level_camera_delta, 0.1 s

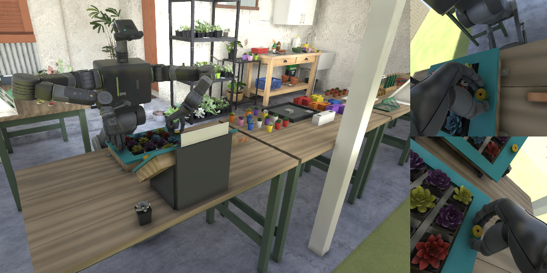R -379 553 1082, 0 100 0, 57 0 -82, 30, tips 14 24 124, 24 69 126, 6 69 125, -10 40 66, -21 40 59. L -133 552 1270, 0 100 0, 92 0 -38, 30, tips 15 -24 125, 24 -70 126, 6 -69 125, -10 -41 66, -21 -40 59. Base. Camera 627, 1 41 91, 100 -3 0

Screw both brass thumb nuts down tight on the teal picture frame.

R499500500500500500498t501502500i499497500m500497500r500500500l500499501 L500500500500500500498t500497500i500503500m500502500r500501500l500501501 B500500500
